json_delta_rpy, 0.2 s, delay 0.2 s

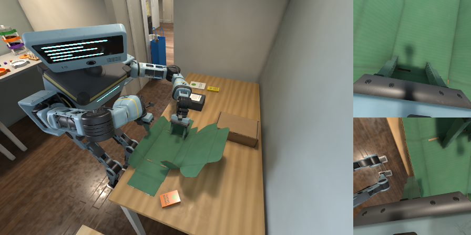R 361 39 63, 15 8 -99, 99 1 15, 0. L 526 113 18, 2 -49 -87, -100 -3 -1, 73. Base. Camera 812 -508 780, -32 67 -67, 90 43 1

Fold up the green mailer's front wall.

{"right": {"position": {"x": 26.1, "y": -0.4, "z": -0.6}, "rotation": {"roll": 3.9, "pitch": 2.6, "yaw": 1.1}}}
